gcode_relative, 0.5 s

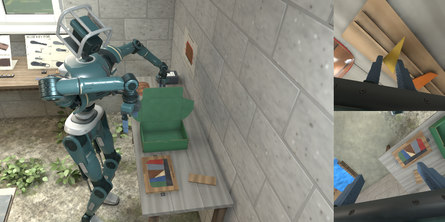R 387 -283 1249, 0 0 -100, 0 100 0, 110. L 284 676 831, 0 0 -100, 85 -52 0, 28. Base. Camera 760 -1231 2064, -17 79 -59, 96 26 6

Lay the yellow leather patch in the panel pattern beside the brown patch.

T2 G91 G1 X0.0 Y0.0 Z0.0 A0.0 B0.0 C0.0 S23.4
M100 (base) 23.2 -57.0 -3.2
